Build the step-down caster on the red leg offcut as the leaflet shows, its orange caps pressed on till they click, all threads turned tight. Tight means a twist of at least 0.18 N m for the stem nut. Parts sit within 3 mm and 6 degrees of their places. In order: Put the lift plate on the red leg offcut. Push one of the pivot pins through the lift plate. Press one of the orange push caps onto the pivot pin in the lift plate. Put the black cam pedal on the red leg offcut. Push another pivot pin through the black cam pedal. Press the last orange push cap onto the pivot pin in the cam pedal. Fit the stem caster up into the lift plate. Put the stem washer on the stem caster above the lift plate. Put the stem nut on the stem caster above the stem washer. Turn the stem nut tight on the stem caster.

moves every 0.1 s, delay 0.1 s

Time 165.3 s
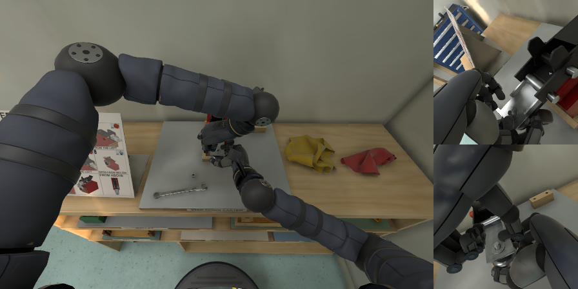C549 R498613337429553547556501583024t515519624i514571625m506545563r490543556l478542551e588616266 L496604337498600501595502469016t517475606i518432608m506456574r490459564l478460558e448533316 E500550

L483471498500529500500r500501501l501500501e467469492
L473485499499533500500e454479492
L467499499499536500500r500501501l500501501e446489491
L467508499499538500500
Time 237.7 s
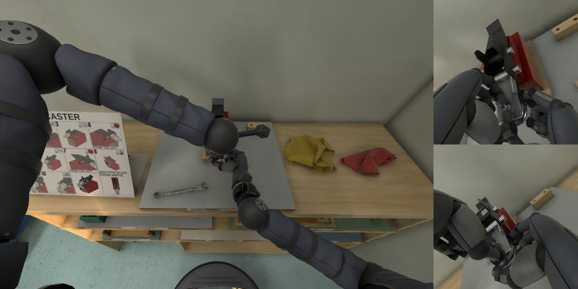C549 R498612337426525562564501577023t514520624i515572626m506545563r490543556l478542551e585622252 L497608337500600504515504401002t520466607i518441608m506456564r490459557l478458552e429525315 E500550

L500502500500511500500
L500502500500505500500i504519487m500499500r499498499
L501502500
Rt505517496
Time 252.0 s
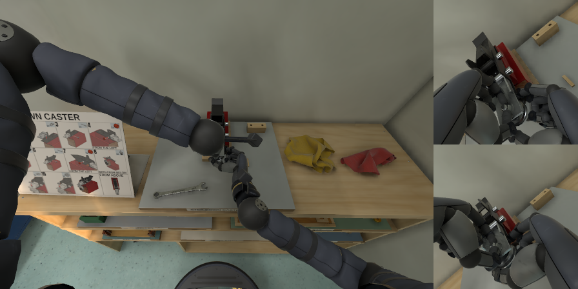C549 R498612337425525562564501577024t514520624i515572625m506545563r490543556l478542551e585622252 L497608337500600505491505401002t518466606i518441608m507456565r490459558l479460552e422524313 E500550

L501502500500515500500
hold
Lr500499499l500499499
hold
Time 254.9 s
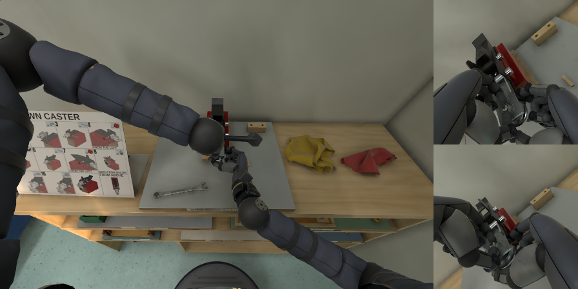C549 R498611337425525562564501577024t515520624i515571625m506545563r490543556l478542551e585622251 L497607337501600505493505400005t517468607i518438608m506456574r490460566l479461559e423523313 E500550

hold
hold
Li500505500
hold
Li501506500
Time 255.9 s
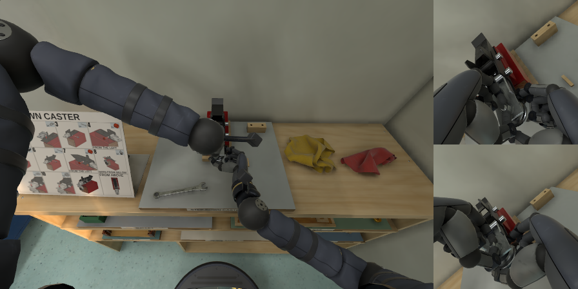C549 R498611337425525562564501577024t515520624i515572625m506545563r490543556l478542551e585622251 L497608337501600505493505400002t518467606i519442608m507456572r490460564l479461558e423524313 E500550

Lm500500497r500500497l501500498
Lm500500497r500500497l500500498
Lm500500497r500500497l500500498
L500501500500504500500
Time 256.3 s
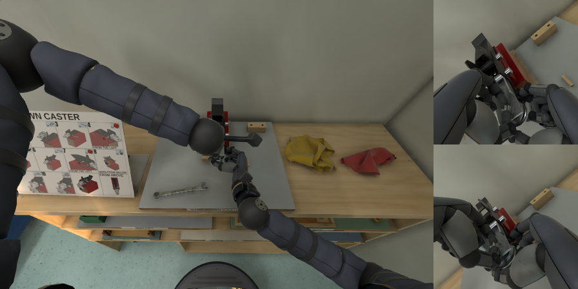C549 R498611337425525562564501577024t515520624i515571625m506545563r490543556l478542551e585622251 L497608337501600504493505400002t518467606i518442608m507456568r490460561l479460555e423524313 E500550

L500502500500511500500m500500497r500499497l500499498
L500502500500516500500e487498496
L500502500500518500500m500500497l500499498
L501502500500518500500m500499498r499499499
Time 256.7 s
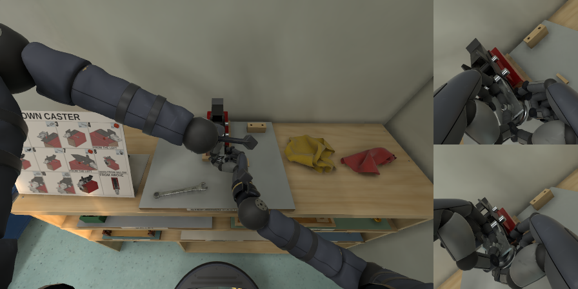C549 R498611337425525562564501577023t514520624i515572625m506545563r490543556l478542551e585622252 L497608337501600504480504402002t519467606i518442608m507456565r490459557l479459552e420523312 E500550

L501502500500518500500
L501502500500516500500e490498496
Lr500498499
hold
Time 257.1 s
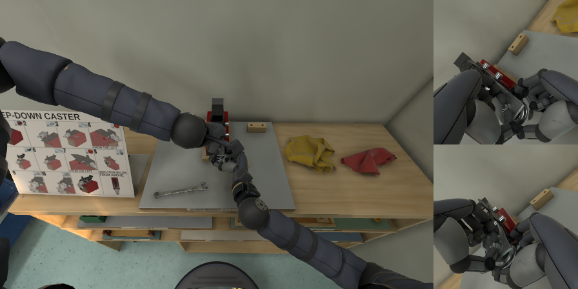C549 R498611337426525562564501577023t514520624i515572625m506545563r490543556l478542551e585622252 L497608337502600504457504410003t522467606i518441609m507455563r490458556l478459551e414523310 E500550

hold
hold
Lt498488494i502512493
Lt500499500i500501500
Lt500501500i500499500
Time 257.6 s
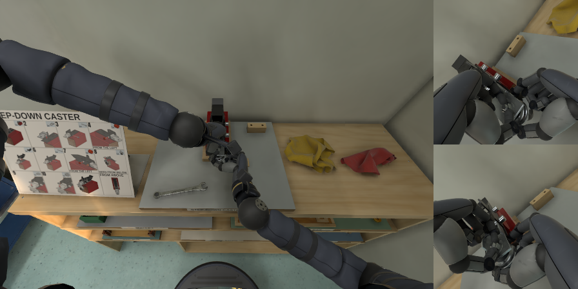C549 R498612337426525562564501577023t514520624i515572625m506545563r490543556l478542551e585622252 L497608337502600504455505411003t522467606i518441609m507455563r490457556l478459551e414522310 E500550

Lt500503500i500497500
hold
hold
L500501499500498500500
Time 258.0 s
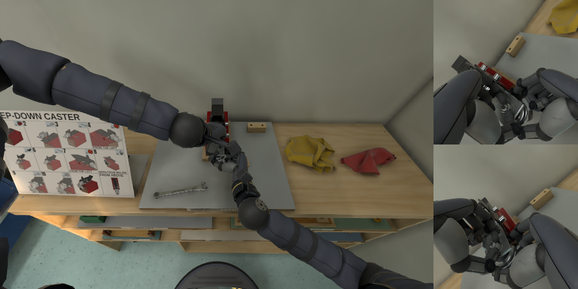C549 R498611337425525562564501577023t515520624i515572625m506545563r490543556l478542551e585622251 L497608337502600504455505411006t522469606i518440608m507455563r490457556l478459551e414522310 E500550

L500500499500493500500
L501498499500491500500
L501495499500494501500
Rt502518496 L500494499t499499501i500499500m500501503r500501502l500501501
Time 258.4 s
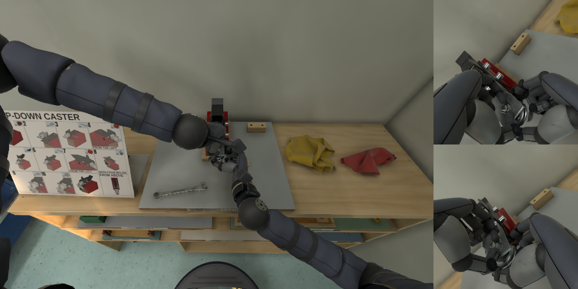C549 R498611336425525562564501577024t515520624i515571625m506545563r490543556l478542551e585622251 L497608337502600504462505407007t522470606i518439608m507455563r490457556l478459551e415523310 E500550

Lt498498500m500501506r500504504l501503503
Lt497498500m500500506r500501505l501502505
Li500500499m500500506r500501503
Lt498499500m500500505r500499504l500500502
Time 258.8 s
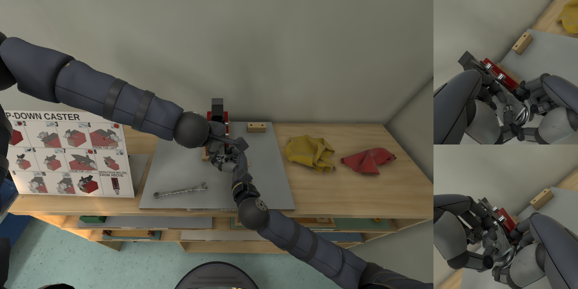C549 R498611337425525562564501577023t514520624i515572625m506545563r490543556l478542551e585622251 L497606337501600504464504407006t519468607i518438608m507456569r490459560l479461555e416522310 E500550

Lr500499503l500500502
R499499499 L498500500r500500503
R498499499 Ll501500502
hold
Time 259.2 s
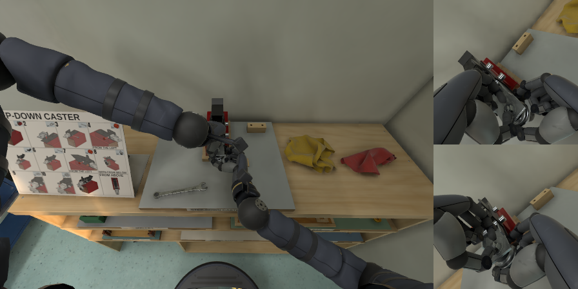C549 R498611336425525562564501577023t514520624i514572625m506545563r490543556l478542551e585622251 L497606337501600504464504407005t518468607i518438608m507456573r490459564l478461557e415522310 E500550

Lr500501501l500500502
Lt500500499
hold
L499495499
L499487499
L498477498m500500501e495483492
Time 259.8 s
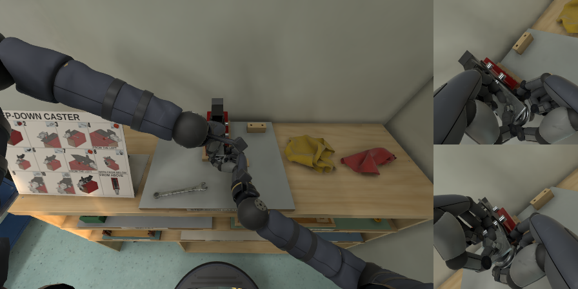C549 R498611336425525562564501577023t514520624i514572625m506545563r490543556l478542551e585622251 L497606337501600504464504407005t518468606i518438608m507456573r490460565l478461559e415521310 E500550

L494466494r500500501e490476486
L490460490e484473481
L485461487e480475478
L485467487e481480479
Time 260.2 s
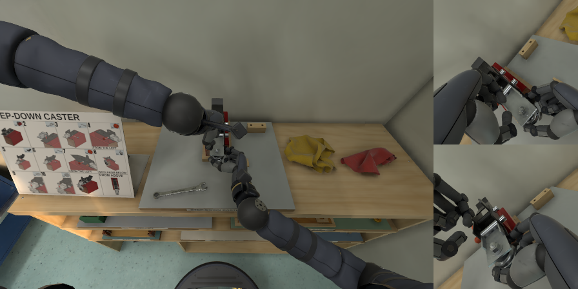C549 R497611336425525562564501577023t514520624i514572625m506545563r490543556l478542551e584622251 L494593335501600504464505407005t518468606i518438608m507456574r490460566l478461560e410512304 E500550

L488476490e485487484
L493486494e491493490
L498494498
L500498499
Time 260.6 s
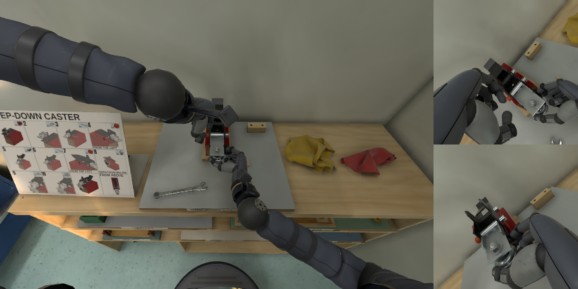C549 R498611337425525562564501577023t514520624i514572625m506545563r490543556l478542551e585622251 L489582331501600504464505407005t518468606i518438608m507456574r490460566l478461560e404506297 E500550

hold
hold
Re505495508
Re512489520
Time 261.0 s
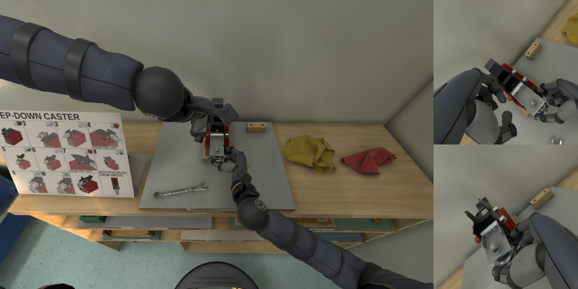C549 R497611336425525562564501577023t514520624i514572625m506545563r490543556l478542551e585622251 L489581331501600504464504407005t518468606i518438608m507456574r490460566l478461560e404506297 E500550

Re516484528
Re515481531
Re513479531
Re511479531
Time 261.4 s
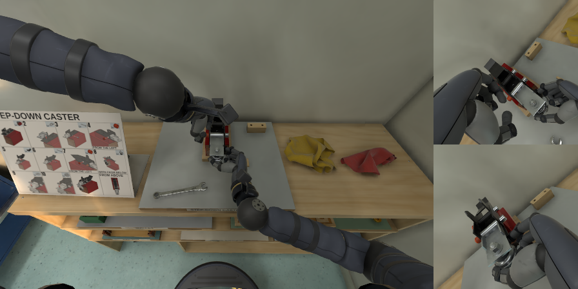C549 R497611336425525562564501577023t514520624i514572625m506545563r490543556l478542551e590616262 L489581331501600504464504407005t518468606i518438608m507456574r490460566l478461560e404506297 E500550

Re509478530
Re507477529
Re505482522
hold
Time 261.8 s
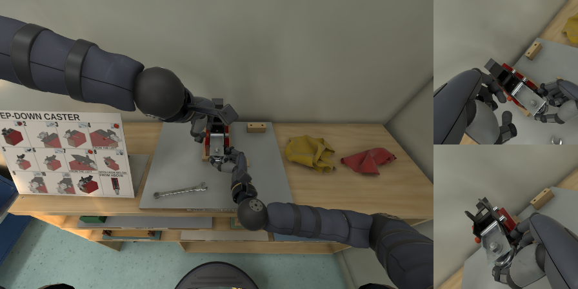C549 R497612336425525562564501577023t514520624i514572625m506545563r490543556l478542551e594607274 L489581331501600504464504407005t518468606i518438608m507456574r490460566l478461560e404506297 E500550

hold
Rt503516496i503483496 Lt500501500i500499500
Rt501508499i501492499 Lt499510500i498491500
Rt500499500i499500500 Lt499512502i498489500
Rt500498500i500502500
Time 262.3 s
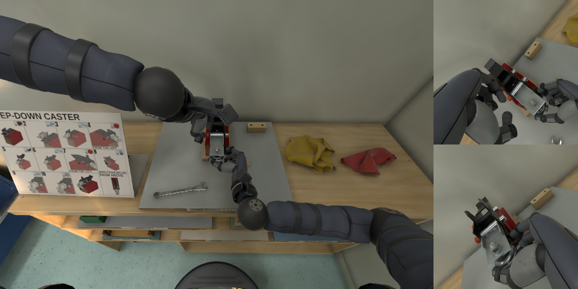C549 R498611336425525562564501577024t514520624i515572625m506545563r490543556l478542551e595605277 L489581331501600504464504407009t517471606i518435608m507456574r490460566l478461560e404506297 E500550

R500500500t500497500i500502500 Lt500504500
Rt500496500i500503500 Lt500501499i500499500
R500500500t501492500i501508500m500499503r500498502l500499502
Rt501492500i501511500m500499507r500497504l500499503
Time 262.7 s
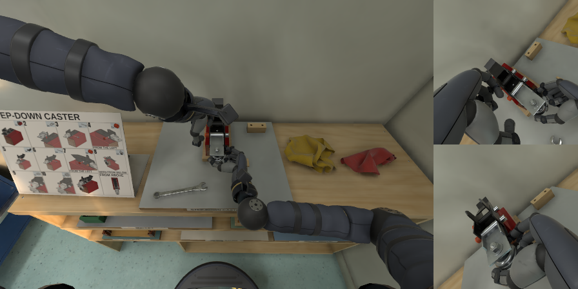C549 R497611337425525561564501577029t514516624i514575625m506545563r490543556l478542551e595605277 L489581331501600504464504407023t517480607i516427608m507456574r490460566l478461560e404506297 E500550

Rt501495500i501508500m500498507r500498507l501498506
Ri500502500m500500506l500499504
Rm500500504r500500504l500500503
R504499497i500499500m500501503r500500502l500500502
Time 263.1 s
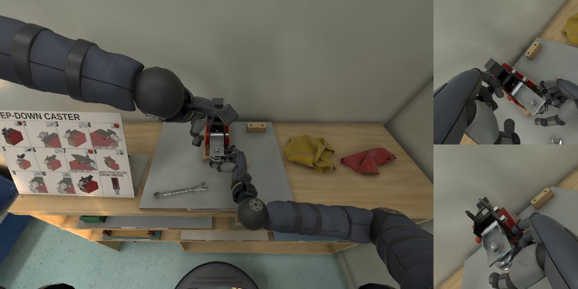C549 R497611337425525561564501577040t515509624i515585626m506543571r490540563l478540556e595605277 L489581331501600504464504407023t517480606i517427608m507456574r490460566l478461560e404506297 E500550

R511497491r500500502e510502486
R520494485500498500500m500500501r500500502e521501473 L500500500
R527493481500494500500l501500501e533494465
R532497485501489500500e544481461
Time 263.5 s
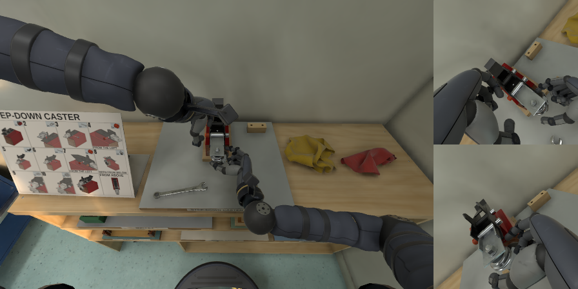C549 R502610333425525561563501578040t515509624i515584626m506544574r490540565l478540558e600605271 L489581331501600504464504407023t517480606i517427608m507456574r490460566l478461560e404506297 E500550

R535504493501484500500e548468461
R531508499500485500500l500499501e539468467
R523509502499489500500e524478476
R513507502500494500500e511490486
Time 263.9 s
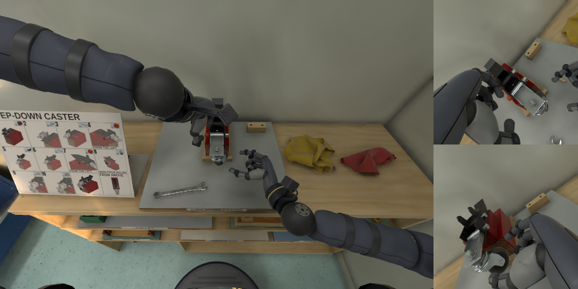C549 R515611329414525545547501588040t515509624i515584626m506543574r490540566l479540559e617594256 L489581331501600504464505407023t517480606i517427608m507456574r490460566l478461560e403506297 E500550

Re504497494
hold
R500500500500500500500
hold
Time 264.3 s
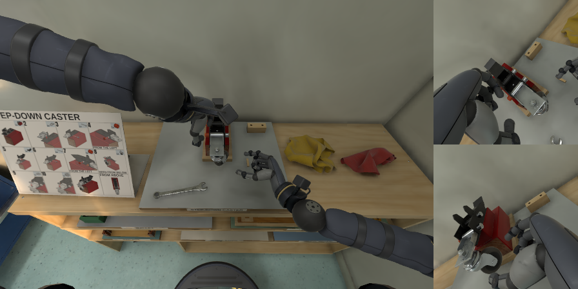C549 R519613329412525540542501591040t515509624i515584626m506543574r490540566l479539559e621592252 L489581331501600504464504407023t517480606i517427608m507456574r490460566l478461560e404506297 E500550

hold
hold
hold
hold
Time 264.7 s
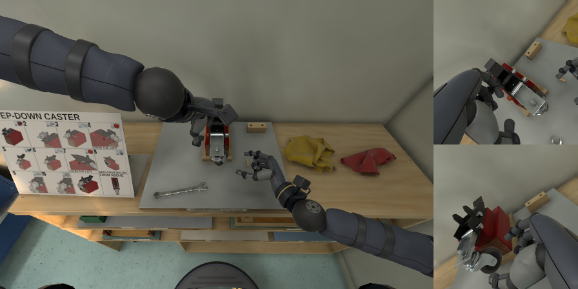C549 R519613329412525540542501591040t515509624i515584626m506543574r490540566l479539559e621592252 L489581331501600504464504407023t517480606i517427608m507456574r490460566l478461560e404506297 E500550

hold
hold
hold
hold
